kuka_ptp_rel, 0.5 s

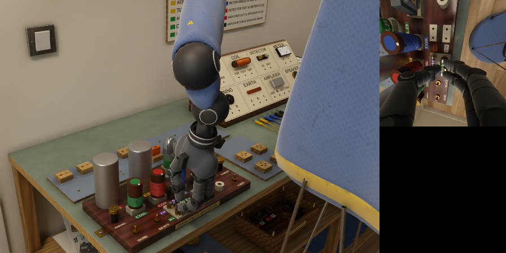R joints 91 -5 -125 126 -69 -30 40, 433 97 71, 23 1 -97, -97 -1 -23, 4, tips 0 -15 177, 15 12 179, -15 12 179. Torso joints 856. Base. Camera -166 665 670, 65 -62 -44, -68 -73 4

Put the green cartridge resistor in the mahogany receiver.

PTP_REL {A1 -0.43, A2 0.11, A3 -0.27, A4 -0.38, A5 0.18, A6 -0.36, A7 -0.45}
GRIP(0.1)
